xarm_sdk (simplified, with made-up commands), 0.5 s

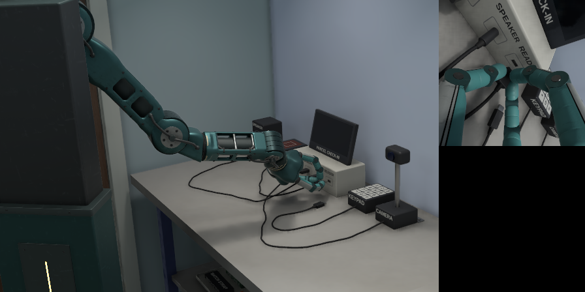R 461 -491 54, 55 -66 -51, -50 -75 43, 9, tips 0 -17 151, 5 3 147, -14 8 151. Base. Camera -1394 -710 799, 92 24 -32, 23 -97 -7
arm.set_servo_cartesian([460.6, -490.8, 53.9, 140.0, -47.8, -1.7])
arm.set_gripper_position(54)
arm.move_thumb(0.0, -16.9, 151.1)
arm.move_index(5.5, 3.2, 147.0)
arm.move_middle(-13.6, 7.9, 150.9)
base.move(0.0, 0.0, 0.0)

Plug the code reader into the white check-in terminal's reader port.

arm.set_servo_cartesian([469.9, -501.4, 54.4, 140.1, -47.8, -1.7])
arm.set_gripper_position(0)
arm.move_thumb(0.0, -7.6, 147.5)
arm.move_index(1.7, 1.6, 145.1)
arm.move_middle(-2.3, 0.3, 145.4)
